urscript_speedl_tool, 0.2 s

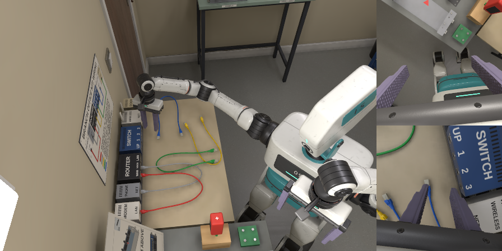R -222 1097 842, -5 99 -13, -94 0 33, 44. L 286 816 283, 0 100 0, -73 0 69, 128. Base. Camera 2075, -3 79 61, 100 4 0

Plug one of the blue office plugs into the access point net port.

speedl(in_tool([-0.020, -0.018, 0.022, 0.04, -0.01, -0.27]), a=5) # right
rq_move(195) # right
speedl(in_tool([0.000, 0.000, 0.000, 0.00, 0.00, 0.00]), a=5) # left
rq_move(0) # left
set_base([0.000, 0.000, 0.00])
